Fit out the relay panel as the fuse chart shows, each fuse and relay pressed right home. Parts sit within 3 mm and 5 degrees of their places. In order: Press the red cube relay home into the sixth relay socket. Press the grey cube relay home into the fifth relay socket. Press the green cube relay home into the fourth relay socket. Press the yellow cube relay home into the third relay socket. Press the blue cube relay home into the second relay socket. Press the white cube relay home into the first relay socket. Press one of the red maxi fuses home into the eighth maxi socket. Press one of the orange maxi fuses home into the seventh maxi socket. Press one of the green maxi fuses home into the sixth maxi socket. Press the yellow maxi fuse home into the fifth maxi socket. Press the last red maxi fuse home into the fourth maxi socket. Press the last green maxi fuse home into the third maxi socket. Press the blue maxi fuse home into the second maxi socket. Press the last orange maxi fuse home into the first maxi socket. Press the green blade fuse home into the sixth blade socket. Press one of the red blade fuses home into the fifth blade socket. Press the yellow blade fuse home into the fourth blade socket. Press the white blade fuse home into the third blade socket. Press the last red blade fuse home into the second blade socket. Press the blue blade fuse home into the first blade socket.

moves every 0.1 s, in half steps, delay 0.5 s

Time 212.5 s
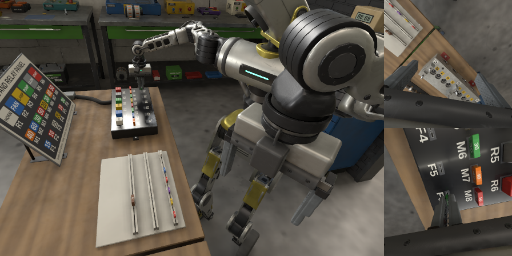C538 R440641518500600500404500473004e508563521 L530563301500600500576500435110e600525307

R500518500
R500516500
hold
R500506500
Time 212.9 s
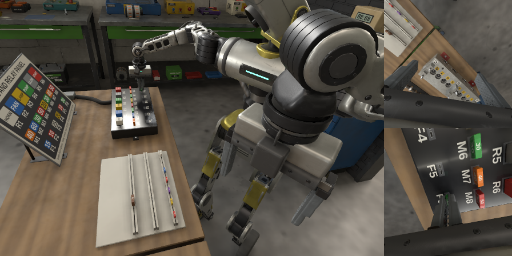C538 R440643518500600500404500473004e508563521 L530563301500600500576500435110e600525307

R500502500
hold
hold
R500500500500500500516
hold
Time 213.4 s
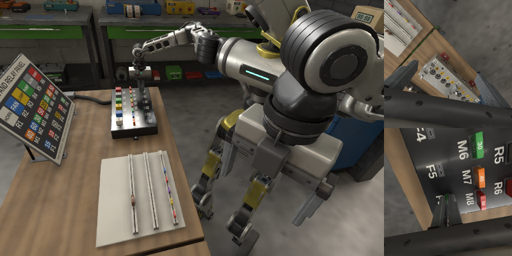C538 R440644518500600500404500473004e507563521 L530563301500600500576500435110e600525307

hold
hold
R500498500
R500494498
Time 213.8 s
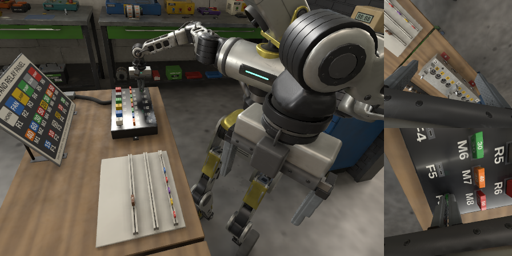C538 R440644518500600500404500473004e507563521 L530563301500600500576500435110e600525307

R500484498
R501472492e508498501
R506466460
R509466424
R515476397
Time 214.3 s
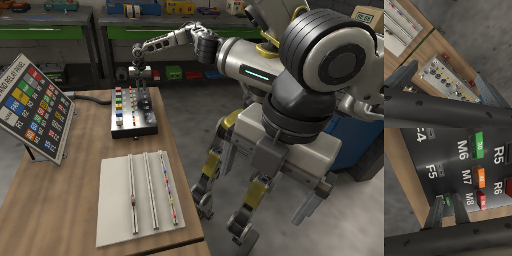C538 R440644518500600500404500473020e507563521 L530563301500600500576500435110e600525307

R519488381e486498498
R522496376e476502497
R524500374e463504493
R528502375e451504489
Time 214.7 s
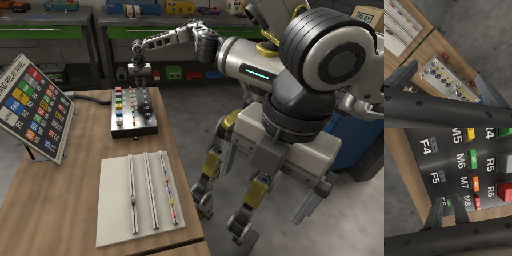C538 R441637512500600500404500473020e509562521 L530563301500600500576500435110e600525307

R530500375e440506483
R534500376e427504475
R534500376e414504466
R536500378e404502452
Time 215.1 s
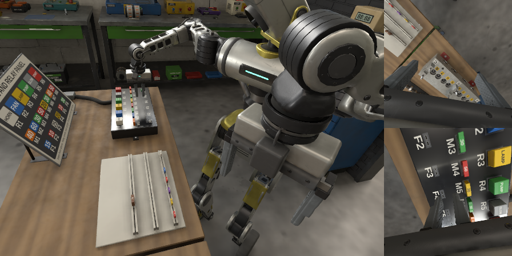C538 R445635485500600501404500473020e506560521 L530563301500600500576500435110e600525307

R539500378e396498437
R543500379
R545500381
R547500381
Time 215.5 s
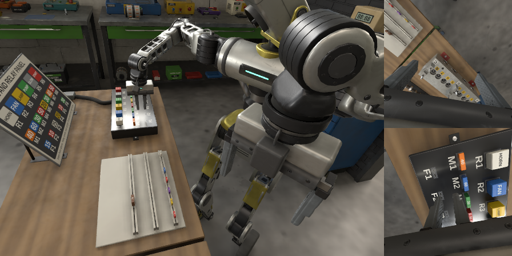C538 R452635457500600501404500473020e492561517 L530563301500600500576500435110e600525307

R549500382
R551498382e426486352
R553500382e447486349
R555502385e467492348
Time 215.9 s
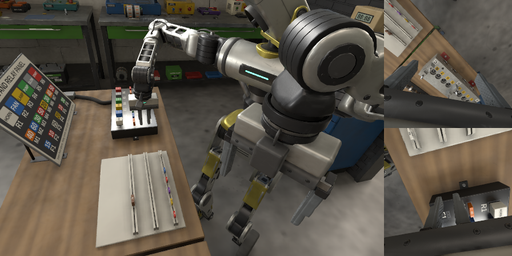C538 R461635430500600501404500473020e469560502 L530563301500600500576500435110e600525307

R556504389e486502355
R553514400e504512371
R546524416e511516394
R535534440
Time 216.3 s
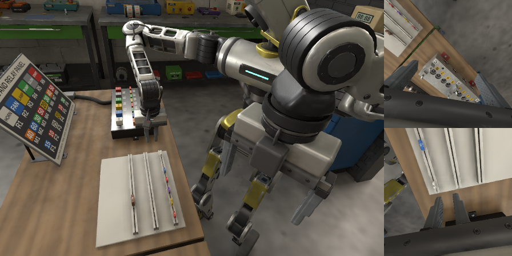C538 R472635404500600501404500473020e449557472 L530563301500600500576500435110e600525307

R522540461
R509536481
R503524494
R500512500
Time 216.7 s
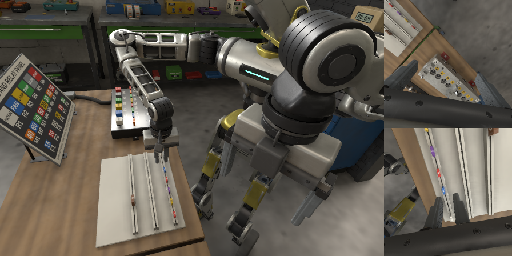C538 R483637383500600501404500473020e445557439 L530563301500600500576500435110e600525307

hold
hold
hold
R500508500
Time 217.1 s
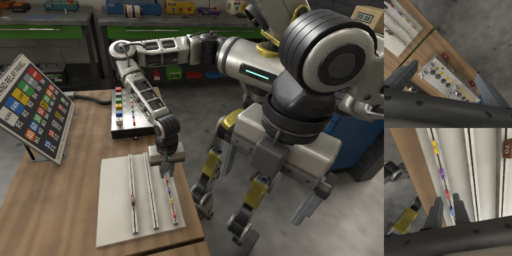C538 R488645374500600501404500473020e448562426 L530563301500600500576500435110e600525307

R502516500
R502520500
R500520500
R500514500
R500506500
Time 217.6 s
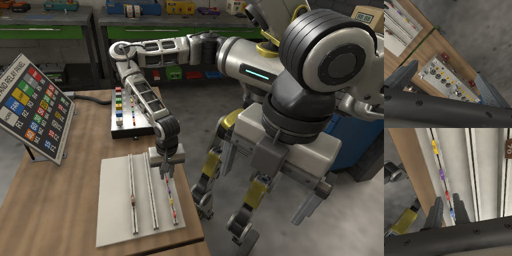C538 R488646374500600500404500473020e448563426 L530563301500600500576500435110e600525307

hold
hold
R500500500500500500480
hold
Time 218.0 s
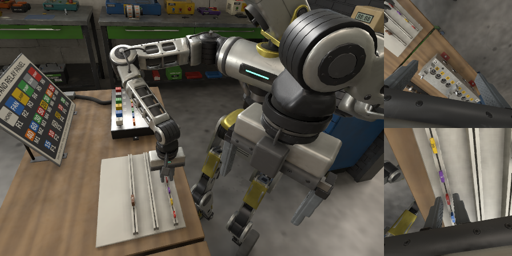C538 R489651374500600500404500473020e449565426 L530563301500600500576500435110e600525307

hold
hold
hold
hold
R500486500
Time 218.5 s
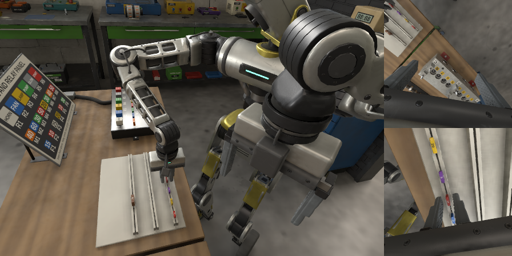C538 R489651374500600500404500473012e449566426 L530563301500600500576500435110e600525307

R497468504
R485448522
R471438546
R457450575e482464598
R445472599e490474628 Le500498502
R440488611e502490646
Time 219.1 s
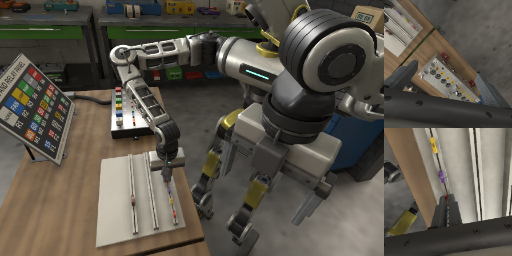C538 R489650374500600500404500473004e448565426 L530563301500600500576500435110e600525307

R441498615e519500652
R445502617e539502655
R447502618
R449500620
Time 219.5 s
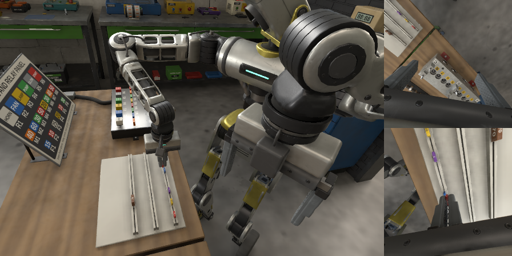C538 R483638384500600500404500473004e445558440 L530563301500600500576500435110e600525307

R453500621
R455502621
R456502623e612514595
R460500624e612514577
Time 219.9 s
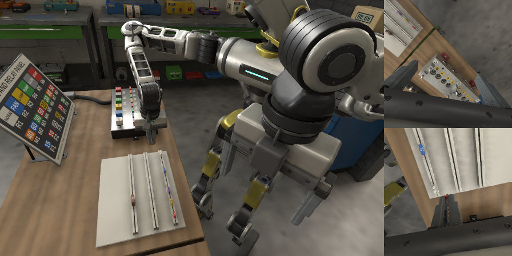C538 R471637406500600500404500473004e450557474 L530563301500600500576500435110e600525307

R464500624e605506557
R468502625e593498542
R470502625e581494530
R472500625e568494520
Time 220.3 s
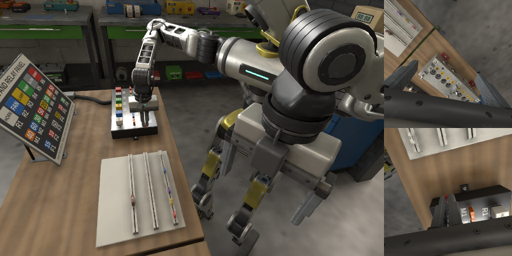C538 R459637435500600499404500473004e470560504 L530563301500600500576500435110e600525307

R476500624e557490514
R482502615e541496508
R484504599e526502504
R489508579
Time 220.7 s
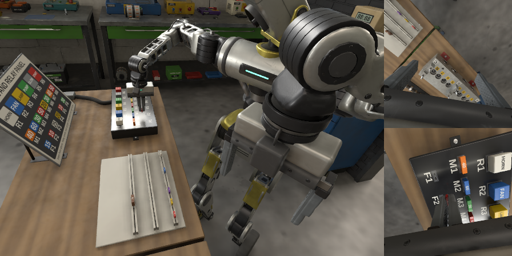C538 R451637463500600500404500473004e494561517 L530563301500600500576500435110e600525307

R493514562
R497516536
R498514516
R499510506
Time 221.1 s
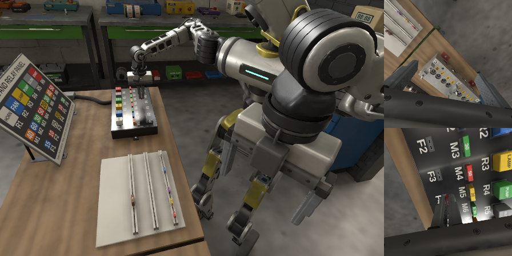C538 R446637490500600500404500473004e507560521 L530563301500600500576500435110e600525307

R500504500
hold
hold
R498502500
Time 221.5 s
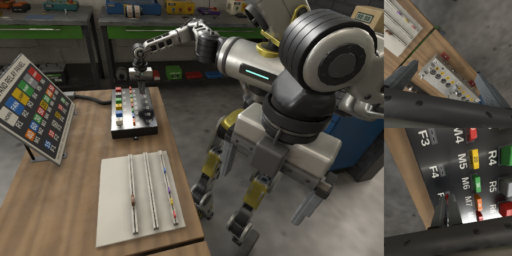C538 R444639504500600500404500473004e510560521 L530563301500600500576500435110e600525307

R498506500
R498508498
R500508498
R500510500
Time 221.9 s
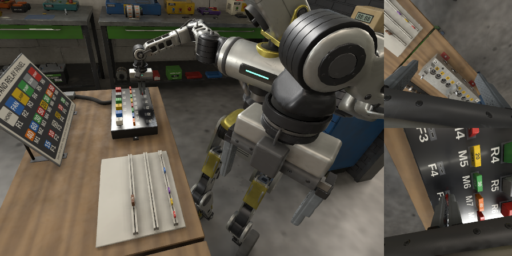C538 R444641505500600500404500473004e509561521 L530563301500600500576500435110e600525307

R500514500
R500516500
R500518500
hold
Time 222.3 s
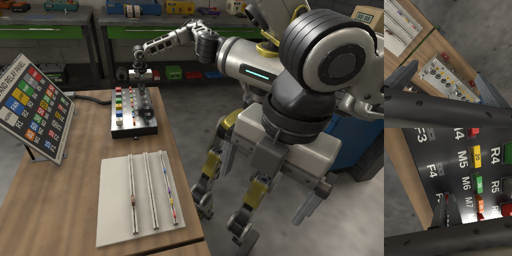C538 R444642504500600500404500473004e509561521 L530563301500600500576500435110e600525307

hold
R500504500
R500502500e504506501
R500500500e504506501
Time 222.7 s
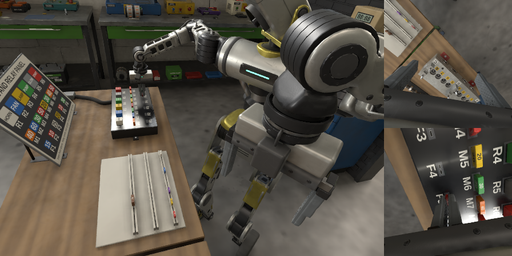C538 R444643505500600500404500473004e508561521 L530563301500600500576500435110e600524307

hold
hold
hold
R500500500500500500516
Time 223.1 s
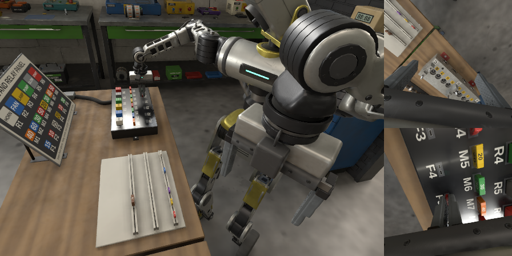C538 R444644505500600500404500473004e508561521 L530563301500600500576500435110e600525307

R500498500
hold
R500498500
hold
R500496500
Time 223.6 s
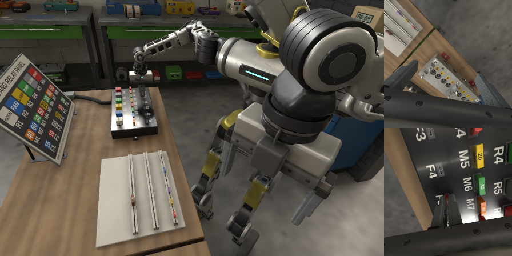C538 R444644505500600500404500473004e509562521 L530563301500600500576500435110e600525307

R500486498
R501474492
R505466464
R512466431e498494500
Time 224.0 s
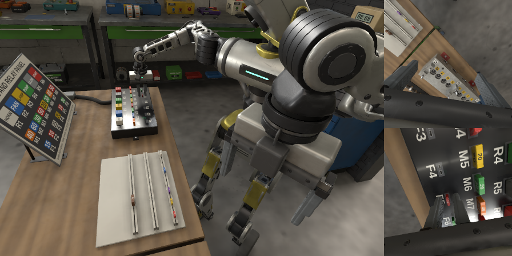C538 R444644505500600500404500473020e509562521 L530563301500600500576500435110e600525307

R516476401e484498498
R521488384e468498496
R523496378e451506489
R525500378e439506485
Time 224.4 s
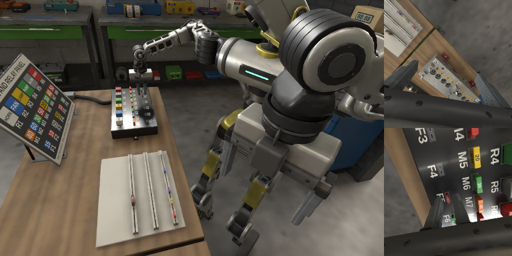C538 R444640504500600500404500473020e509561521 L530563301500600500576500435110e600525307

R527500379e426504477
R531500379e419510470
R531500381
R531500381
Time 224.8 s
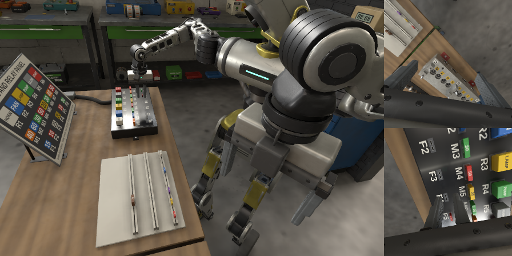C538 R446635487500600500404500473020e506559521 L530563301500600500576500435110e600525307

R535500380
R537500380
R539500382
R541500383
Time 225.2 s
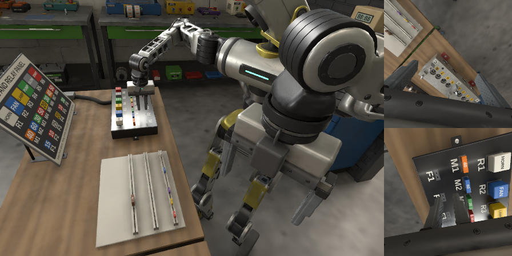C538 R453635456500600501404500473020e490561516 L530563301500600500576500435110e600525307

R541500383e423486362
R543500383e440486354
R545498383e460490353
R549498384e476496359
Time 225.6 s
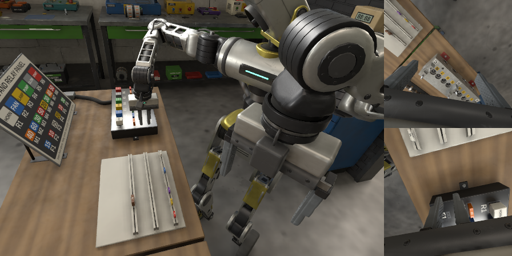C538 R461635430500600501404500473020e465559499 L530563301500600500576500435110e600525307

R551498386e493502364
R551500386e507504368
R550502388e520506374
R552506392e530510385
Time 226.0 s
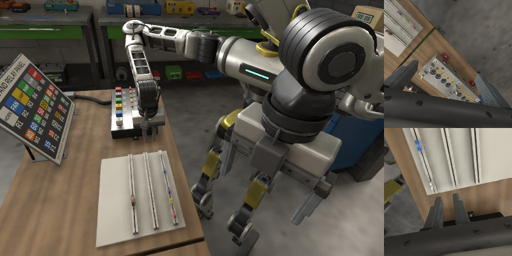C538 R469635407500600501404500473020e448556468 L530563301500600500576500435110e600524307

R548516404e537516398
R542526419498500500500
R530536444
R517540466
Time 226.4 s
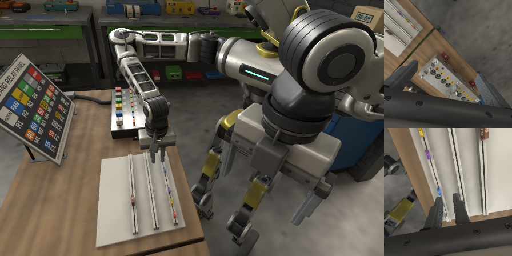C538 R481635378500600501404500473020e446556436 L530563301500600500576500435110e600525307

R506534485
R501522494
R498512500
hold
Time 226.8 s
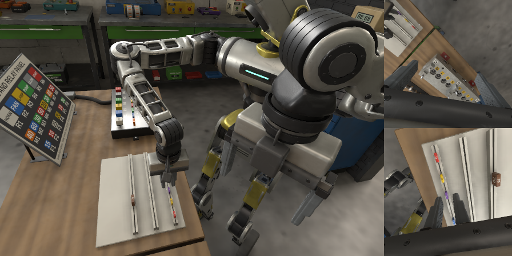C538 R492638357500600501404500473020e453560413 L530563301500600500576500435110e600525307

hold
hold
R500508498
R500516498
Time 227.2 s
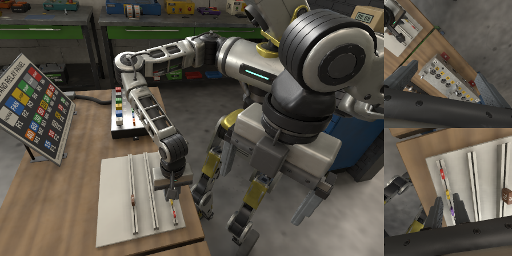C538 R495645352500600500404500473020e457564408 L530563301500600500576500435110e600525307

R502520500
R500520500
R500514500
R500508500
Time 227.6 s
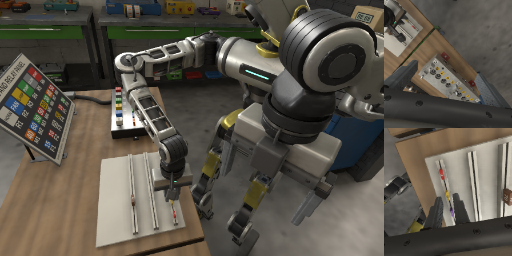C538 R495646352500600500404500473020e457565408 L530563301500600500576500435110e600525307

hold
hold
R500500500500500500480
hold
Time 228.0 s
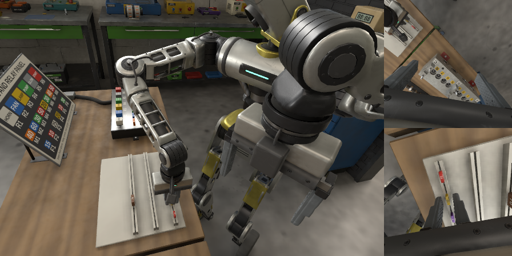C538 R495650352500600500404500473020e457567407 L530563301500600500576500435110e600525307

hold
hold
hold
hold
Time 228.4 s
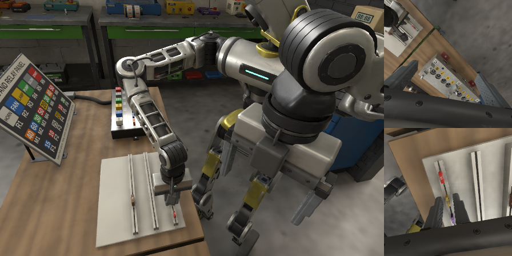C538 R495651352500600500404500473020e458568407 L530563301500600500576500435110e600525307

R500486500
R497468504
R489450521
R478440543
R462450571
R448470596e458470599
R444488609e461478618
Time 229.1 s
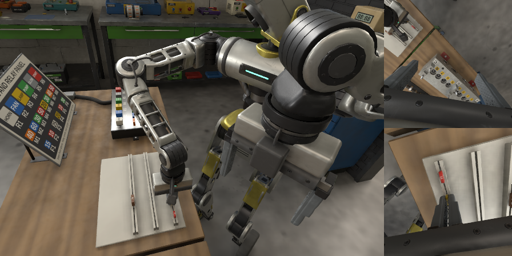C538 R495650352500600500404500473004e457567407 L530563301500600500576500435110e600525307

R446496613e472488625
R447500616e483494631
R449502616e497498635
R453502617e513500639
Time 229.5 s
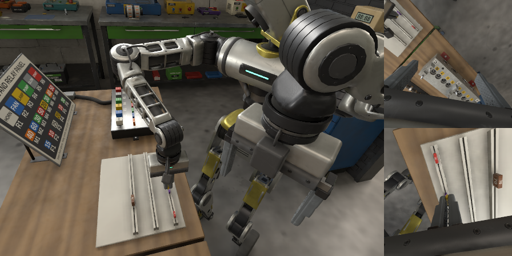C538 R490638361500600500404500473004e451560418 L530563301500600500576500435110e600525307

R453502617e528502645
R455502617
R457500617
R461500618
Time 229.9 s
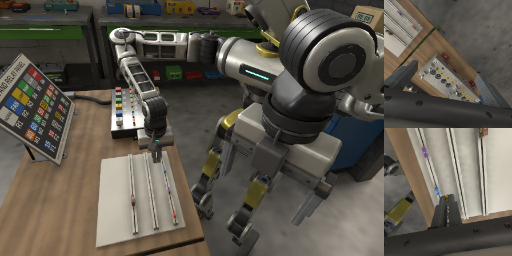C538 R477636386500600499404500473004e445557446 L530563301500600500576500435110e600525307

R463502620
R465502620e610516607
R465500620e613514587
R469500621e610506568
